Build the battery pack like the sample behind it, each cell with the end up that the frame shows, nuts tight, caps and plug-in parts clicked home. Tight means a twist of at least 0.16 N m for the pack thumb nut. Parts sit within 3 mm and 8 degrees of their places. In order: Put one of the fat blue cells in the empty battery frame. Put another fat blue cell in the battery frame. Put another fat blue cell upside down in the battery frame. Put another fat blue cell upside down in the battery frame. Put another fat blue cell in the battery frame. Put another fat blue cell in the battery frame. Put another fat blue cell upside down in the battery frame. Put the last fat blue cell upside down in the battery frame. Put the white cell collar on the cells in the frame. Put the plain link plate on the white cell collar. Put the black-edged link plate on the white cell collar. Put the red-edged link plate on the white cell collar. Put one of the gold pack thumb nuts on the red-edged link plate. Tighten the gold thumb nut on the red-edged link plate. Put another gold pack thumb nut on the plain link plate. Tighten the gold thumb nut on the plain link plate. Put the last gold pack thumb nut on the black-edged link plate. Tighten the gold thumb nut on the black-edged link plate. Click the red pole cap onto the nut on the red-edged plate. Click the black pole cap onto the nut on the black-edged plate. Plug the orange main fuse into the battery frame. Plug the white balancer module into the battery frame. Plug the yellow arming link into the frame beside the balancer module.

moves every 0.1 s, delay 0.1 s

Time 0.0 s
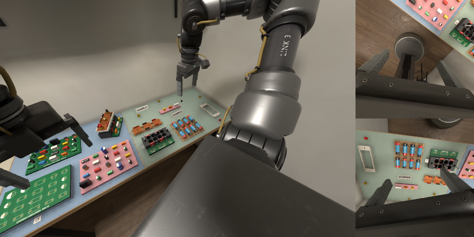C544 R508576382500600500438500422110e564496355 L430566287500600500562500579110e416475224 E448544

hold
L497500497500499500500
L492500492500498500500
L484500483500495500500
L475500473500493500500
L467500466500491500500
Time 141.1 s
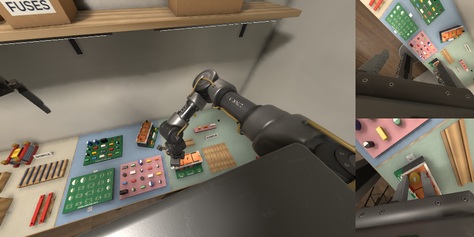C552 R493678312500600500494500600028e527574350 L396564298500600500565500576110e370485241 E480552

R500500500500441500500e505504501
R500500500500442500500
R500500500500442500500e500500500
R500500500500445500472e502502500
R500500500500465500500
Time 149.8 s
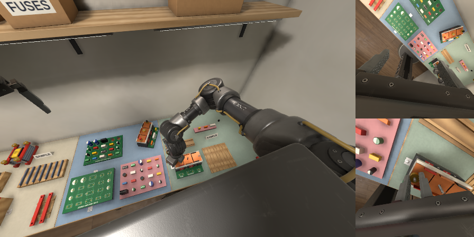C552 R493678312500600500567500575020e534583350 L396564299500600500565500576110e370485241 E480552

R500501499500559500500e500503499
R500501499500559500500e497497501
R500501499500558500500
R500501499500558500500e504506499
R500501499500559500500e499499500
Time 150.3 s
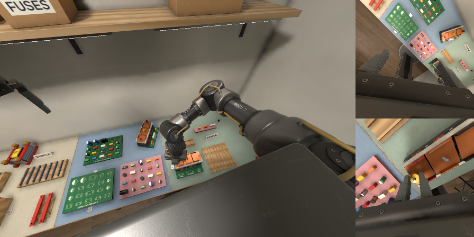C552 R493678312500600500598500479020e535585349 L396564298500600500565500576110e370484241 E480552

R500501499500559500500e498497501
R500501499500558500500
R500501500500558500500e500499501
R500501500500558500500e499497501
R500502500500559500500
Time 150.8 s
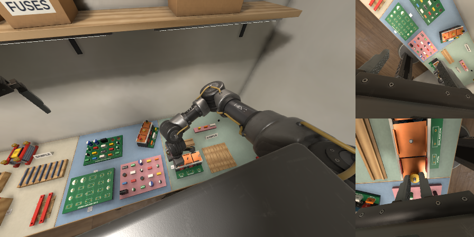C552 R493678312500600500529500404020e535585349 L396564299500600500565500576110e370484241 E480552

R500502500500558500500
R500502500500554501500e505508498
R500502500500535501500
R500501500500513500500
R500501500500503500500
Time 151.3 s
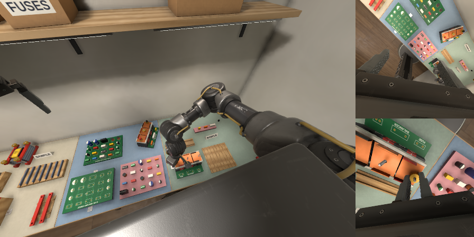C552 R493678312500600500441500419020e536587349 L396564299500600500565500576110e370485241 E480552

hold
hold
R500500500500499500510
R500500500500499500508e497495501
R500499500
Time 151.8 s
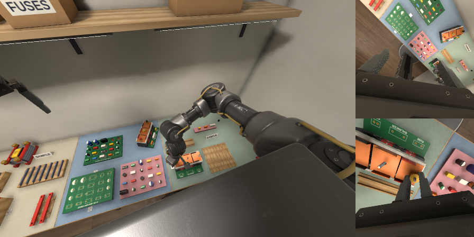C552 R493678312500600500439500421022e536587349 L396564299500600500565500576110e370485241 E480552

R500499500500496500500e497494502
R500500500500476500500e493490502
R500500500500455500500
R500499500500445500500
R500500500500442500500
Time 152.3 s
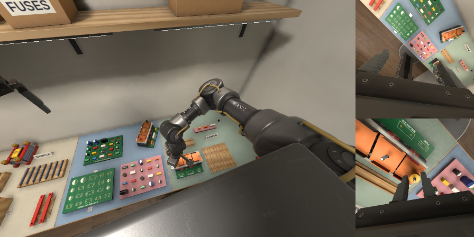C552 R493678312500600500468500405028e533583350 L396564299500600500565500576110e370484241 E480552

R500500500500441500500
R500500500500442500500
R500499500500442500500
R500500500500442500500
R501500500500442500500
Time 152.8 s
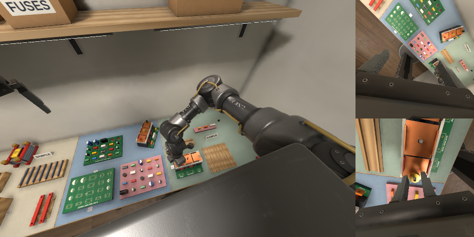C552 R493678312500600500567500426028e531579350 L396564299500600500565500576110e370485241 E480552

R500500500500442500500e492489501
R500500500500442500500
R500500500500442500500
R500499500500442500500
R500500500500442500500e499497501
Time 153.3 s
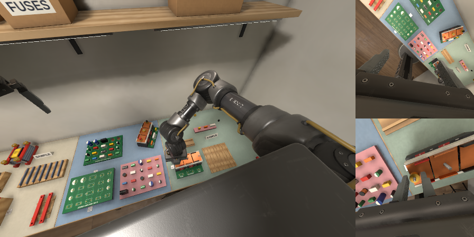C552 R493678312500600500598500522028e527575350 L396564298500600500565500576110e370485241 E480552

R500500499500442500500e504504501
R500500500500442500500
R501500500500443500500e500500500
R500500500500442500500e502502500
R500500499500441500500
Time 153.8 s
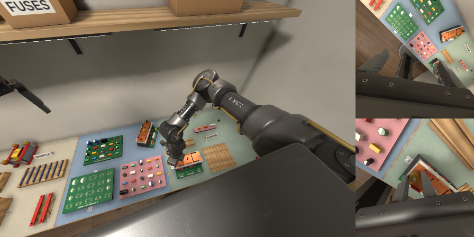C552 R493678312500600500530500595028e527574350 L396564298500600500565500576110e370484241 E480552

R500500500500441500500e500500500
R500500500500442500500e502501501
R500500500500442500500
R501500500500441500500e499498500
R500500500500442500500e502502500
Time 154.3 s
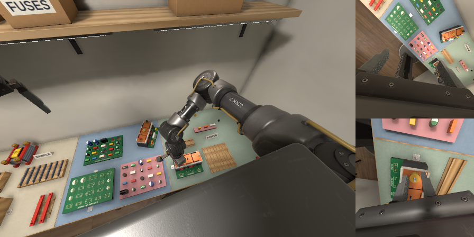C552 R493678312500600500431500573028e527574350 L396564298500600500565500576110e370484241 E480552

R500500500500443500500
R500500500500446500472
R500500500500465500500
R500501500
hold
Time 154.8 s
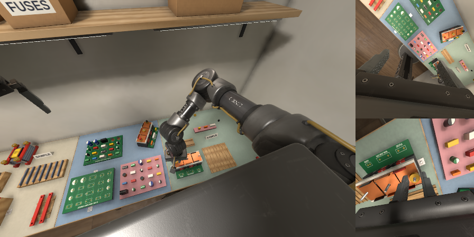C552 R493678312500600500401500489028e526573350 L396564298500600500565500576110e370484241 E480552

R500501500500504500500
R500501500500524500500
R500501500500545500500
R500501500500557500500
R500501500500559500500
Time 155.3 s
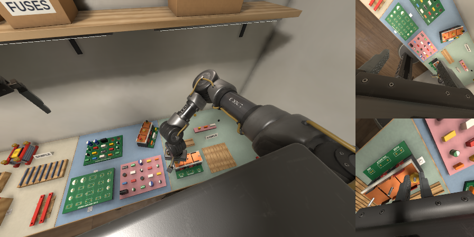C552 R493678312500600500402500519020e527575350 L396564299500600500565500576110e370485241 E480552

R500501500500559500500e508510500
R500501500500558500500
R500501500500559500500
R500501500500560500500
R500501500500559500500e507509499
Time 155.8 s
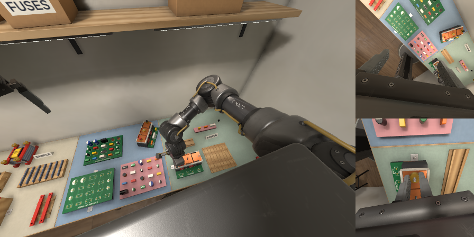C552 R493678312500600500467500594020e531580350 L396564299500600500565500576110e370485241 E480552

R500501500500560501500
R500501500500560500500
R500501500500559500500
R500502500500559500500e506508499
R500502500500558500500e499499500
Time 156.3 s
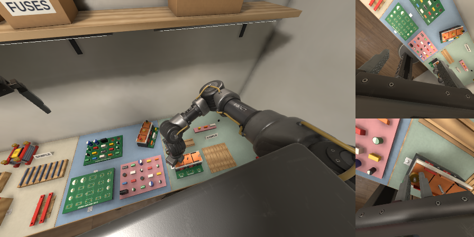C552 R493678312500600500567500574020e535586349 L396564299500600500565500576110e370485241 E480552

R500502500500559500500e499498501
R500502500500559500500
R500502500500559500500e500501500
R500502500500558500500e498498500
R500502500500559500500
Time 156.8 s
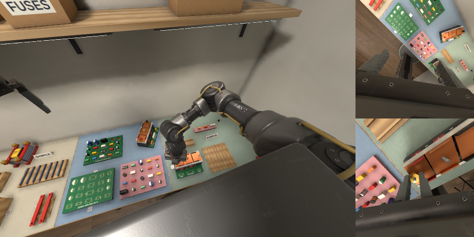C552 R493678312500600500598500479020e535585349 L396564299500600500565500576110e370484241 E480552

R500502500500559500500e503505499
R500502500500559500500e497498500
R500502500500559500500
R500502500500559500500e502504499
R500502500500558500500e498498500
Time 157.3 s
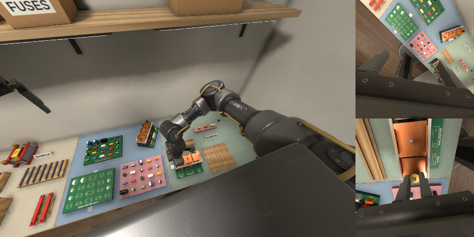C552 R493678312500600500529500404020e535585349 L396564299500600500565500576110e370484241 E480552

R500502500500558500500
R500502500500555500500e503505499
R500502500500537500500
hold
hold
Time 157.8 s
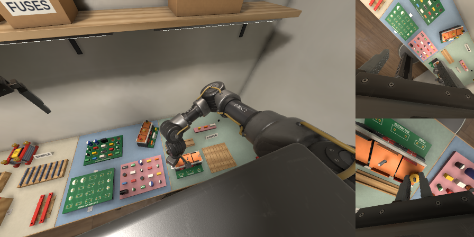C552 R493679312500600500442500419020e536586349 L396564299500600500565500576110e370485241 E480552

hold
R500500500500500500510
R500499500500500500508
hold
R500499500500497500500
R500499500500477500500
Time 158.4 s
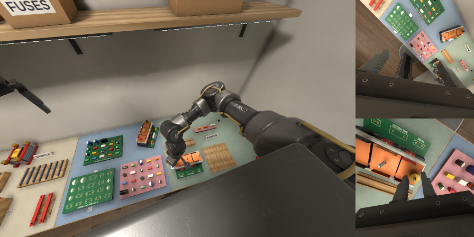C552 R493678312500600500440500420028e536586349 L396564298500600500565500576110e370484241 E480552

R500500500500455500500
R500500500500444500500e493490502
R500500500500442500500
R501500500500441500500
R500500500500440500500e493490501
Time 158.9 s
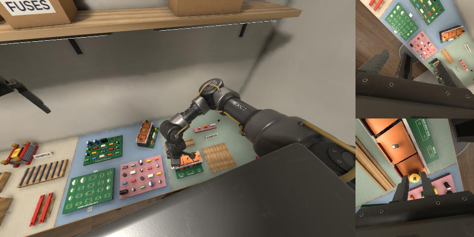C552 R493678312500600500510500401028e533583350 L396564298500600500565500576110e370484241 E480552

R500500500500441500500
R500500500500441500500
R500500499500442500500e492490501
R500500500500442500500
R500499500500441500500
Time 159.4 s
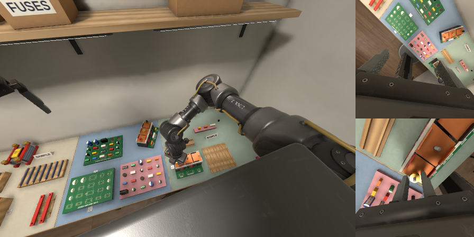C552 R493679312500600500593500462028e530578350 L396564299500600500565500576110e370485241 E480552

R500500500500441500500e492489501
R501500500500441500500e498496501
R501500500500441500500
R500500499500441500500
R500500500500441500500e503502501
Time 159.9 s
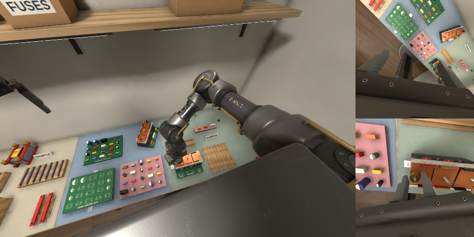C552 R494678312500600500577500563028e527575350 L396564299500600500565500576110e370485241 E480552

R500499500500442500500
R500500500500442500500
R500500500500441500500e503502501
R500500500499441500500
R501500500500442500500
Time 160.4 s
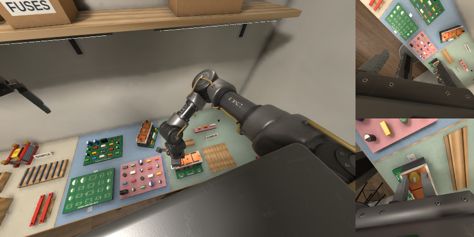C552 R493678312500600500481500598028e527575350 L396564299500600500565500576110e370485241 E480552

R500500500500444500472e502503500
R499501499500465500500
R500503500500487500500
hold
R501502500500504500500
